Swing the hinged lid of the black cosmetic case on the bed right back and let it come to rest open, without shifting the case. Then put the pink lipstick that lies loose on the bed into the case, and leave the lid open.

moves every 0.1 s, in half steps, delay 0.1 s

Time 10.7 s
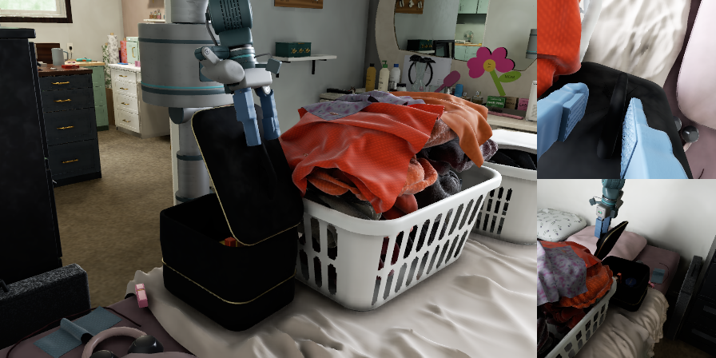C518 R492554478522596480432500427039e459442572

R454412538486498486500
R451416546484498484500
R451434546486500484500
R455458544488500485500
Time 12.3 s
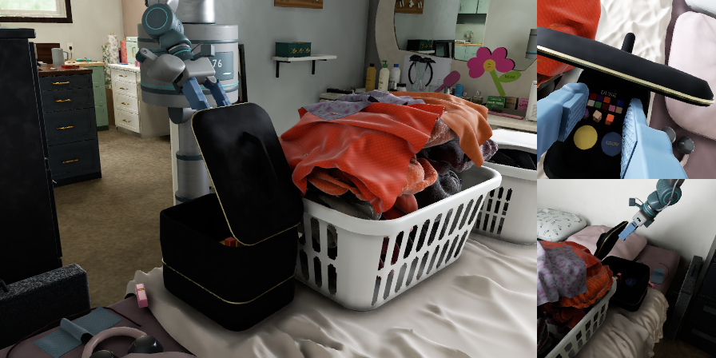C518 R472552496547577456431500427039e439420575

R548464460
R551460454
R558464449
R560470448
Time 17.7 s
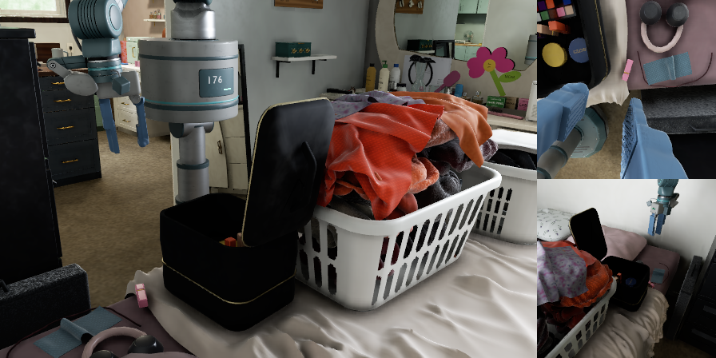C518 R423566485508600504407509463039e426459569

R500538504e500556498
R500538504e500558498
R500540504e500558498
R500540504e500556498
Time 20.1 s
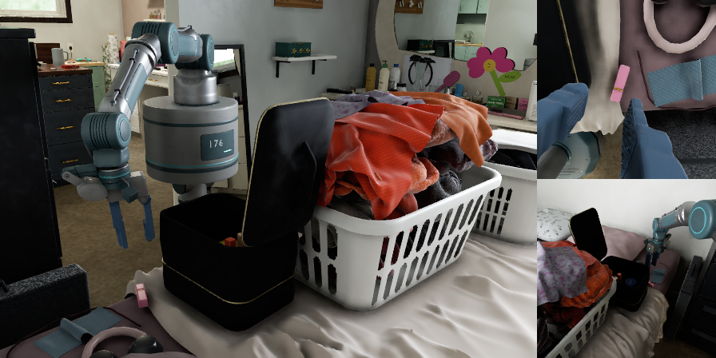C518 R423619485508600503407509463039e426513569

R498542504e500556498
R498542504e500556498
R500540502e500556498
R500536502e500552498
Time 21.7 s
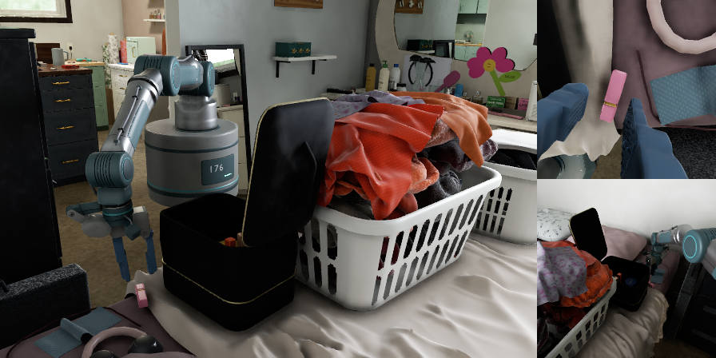C518 R423639485508600503407509463039e427533569

R502562520
R503552510
R505544507
R504532503
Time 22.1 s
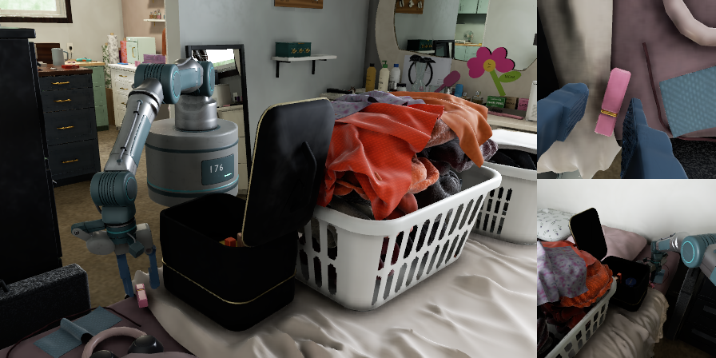C518 R423651488508600504407509463039e426538569

R502516504
hold
hold
hold
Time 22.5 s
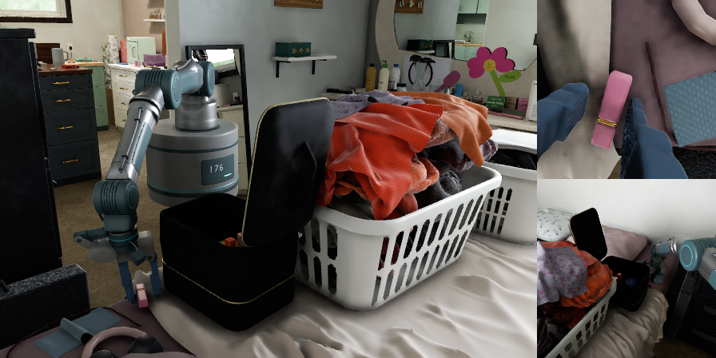C518 R424655488508600503407509463039e427542568

R504498503500500500471
R508496503
R508496503
hold
hold
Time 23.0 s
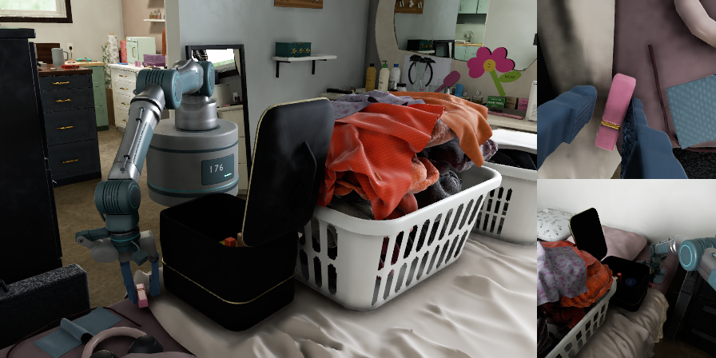C518 R425654488508600503407509463021e427542568

hold
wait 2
R498472502
R494442503498496500500
R492404499498480502500
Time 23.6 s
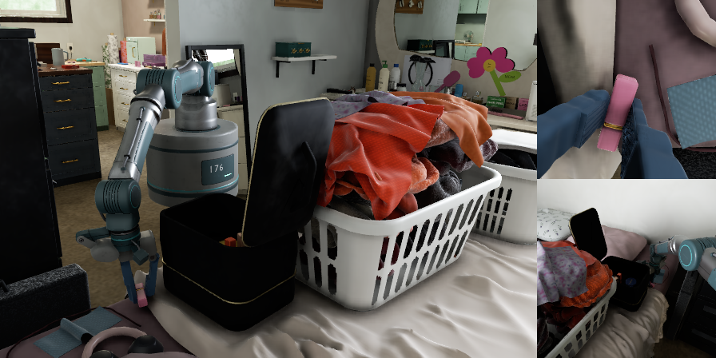C518 R425653488508600504407509463018e427540568

R490388501500462504500
R490382499503446506500
R490388501503438506500
R490392501505434505500
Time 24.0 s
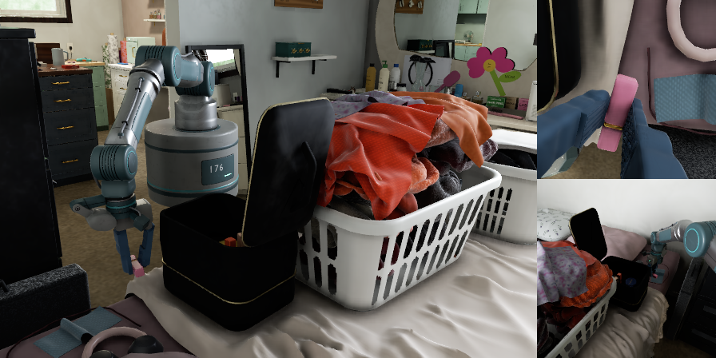C518 R423632488505600504419507442018e428525570

R490392503505434505500
R498392504507434505500
R511396511506434503500
R535412522508434503500
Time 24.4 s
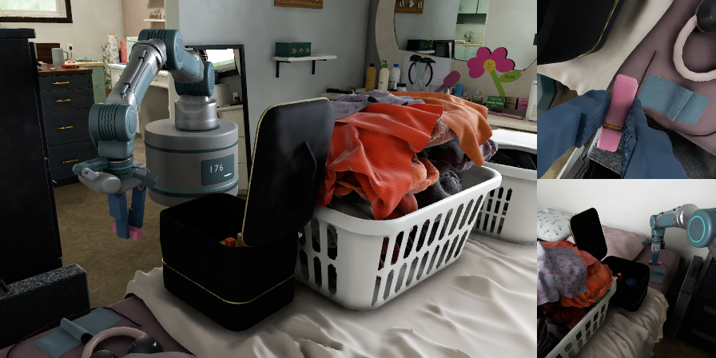C518 R421610487499600508454506411018e429515573

R560430531508436503500
R581460541510436503500
R590480544510436503500
R592494545512436501500
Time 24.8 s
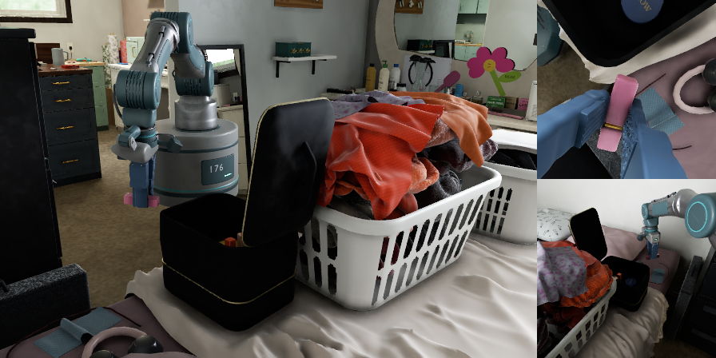C518 R435596494491599512506513401018e440502578

R594494545514436498500
R594496545514436498500
R592500545514438498500
R580520545514444498500
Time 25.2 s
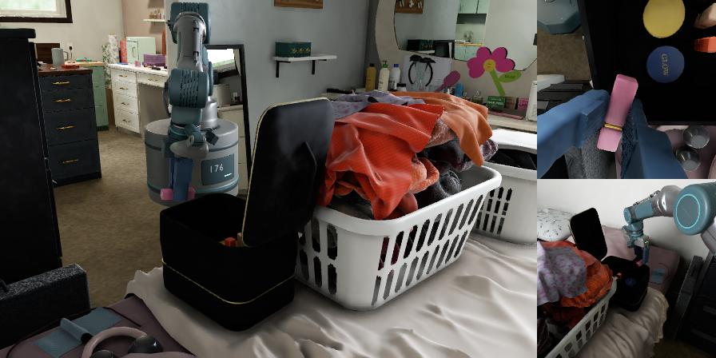C518 R452596501486598515545520413018e449499581

R561540541512456499500
R530546529508474499500
R506540517
R495522509
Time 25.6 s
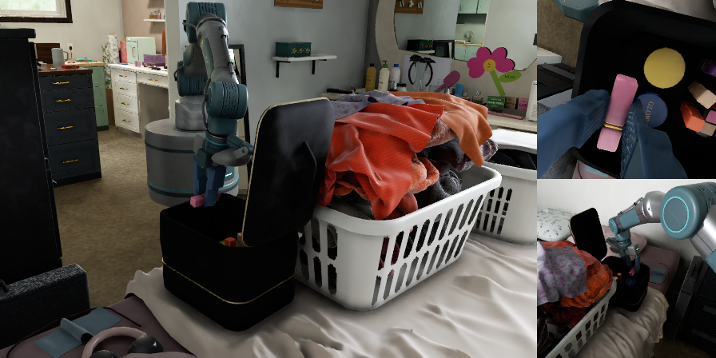C518 R465603509481596518570526434018e457500582

R497506504
hold
hold
hold
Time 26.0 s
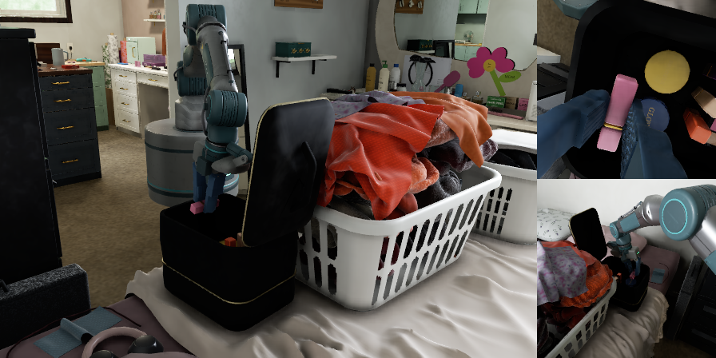C518 R464606510481597518571526434018e457500581

hold
R500496502
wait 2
R497518504
R493542509
R488568516
R488578518
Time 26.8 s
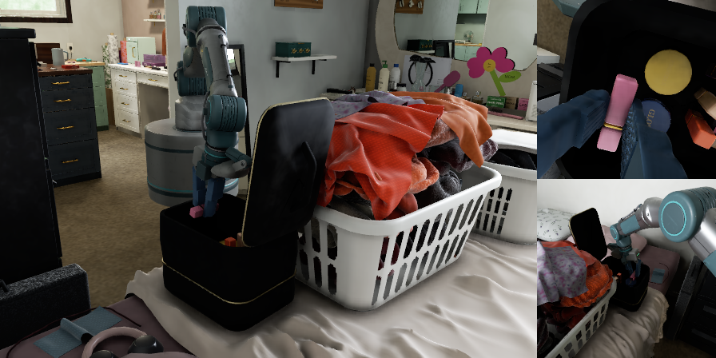C518 R464610510481597518570526434018e457502580

R488578516
R491568511
R495550507
R498536504
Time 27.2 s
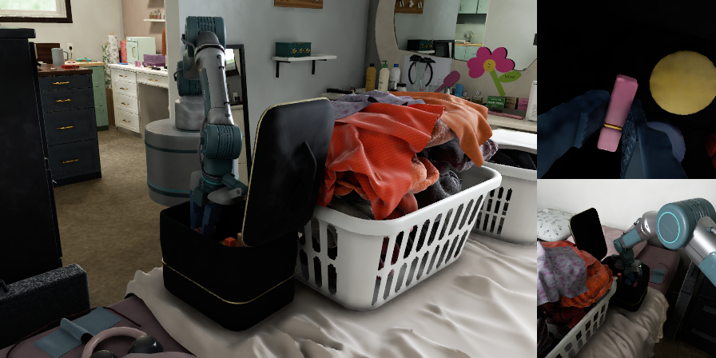C518 R461626513481596518570526434018e457509577

R500526502
R500522504
R500510502
hold
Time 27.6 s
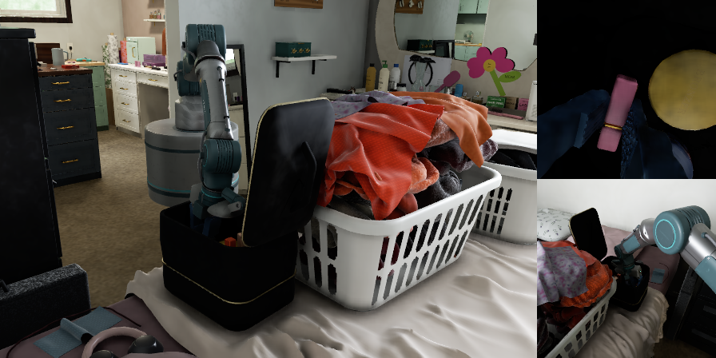C518 R461634513481597518570526434018e457513576

hold
R500498502500500500510
R500498502500500500506
hold
hold
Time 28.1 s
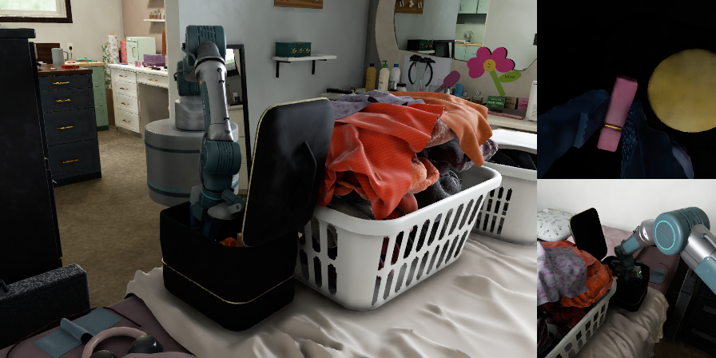C518 R461634513481597518570526434021e457514576

R500488502
R500470502
R504442500
R509414495
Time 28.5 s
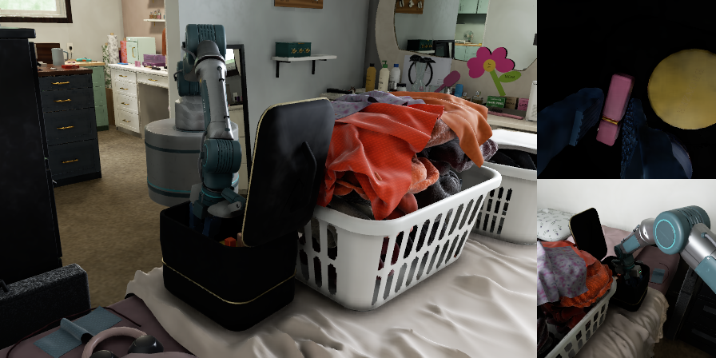C518 R461632513481597518570526434024e457512576

R515394488
R520380483
R522378483500500500500
R522380483
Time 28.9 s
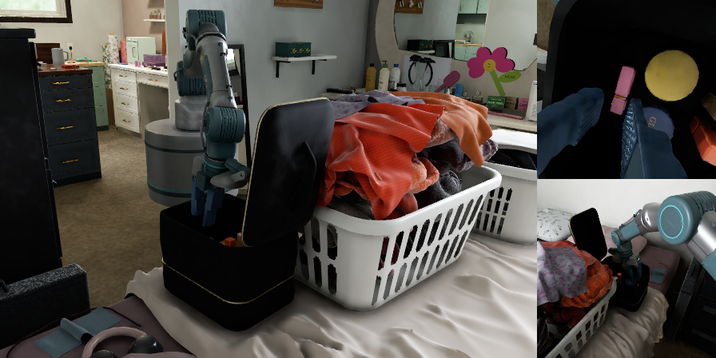C518 R464612510481597518571526434025e457503580

R518402486
R513430490
R506462497
R502484500
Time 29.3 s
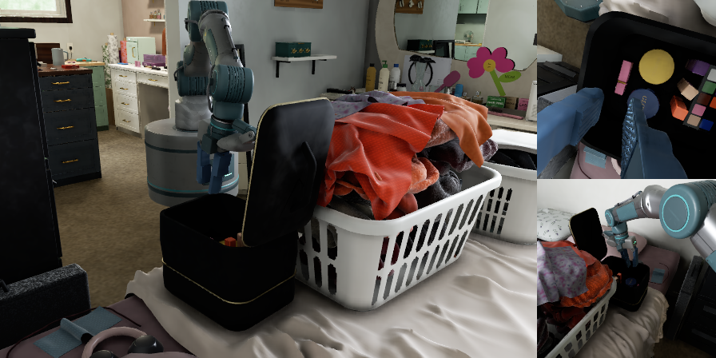C518 R468592506481597517571526434024e458498583

R500494502
hold
hold
hold
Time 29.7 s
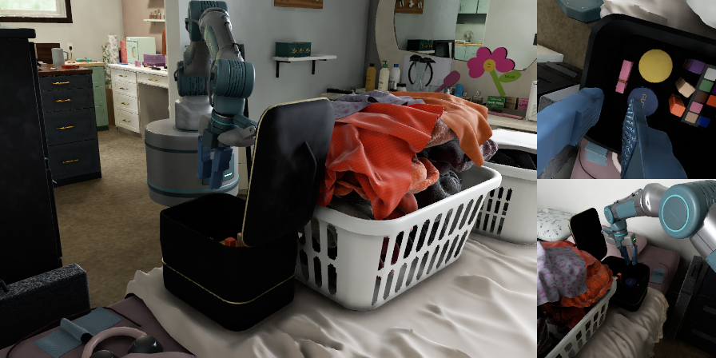C518 R468590506481597518571526434024e458498583

hold
hold
hold
hold
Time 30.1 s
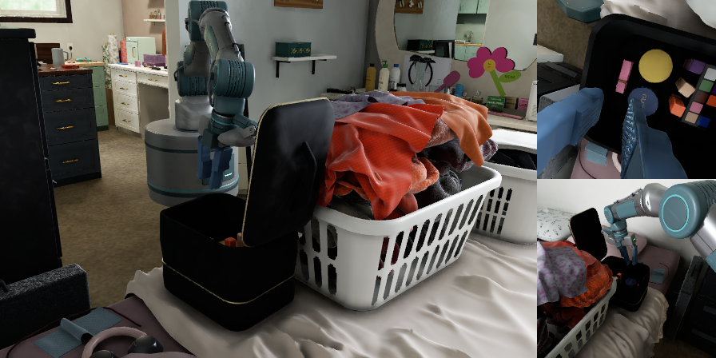C518 R468590506481597518571526434024e458498583

hold
hold
hold
hold
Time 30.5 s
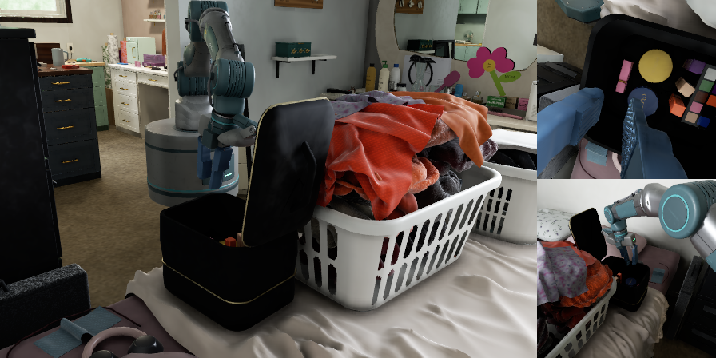C518 R468590506481597518571526434024e458498583

done
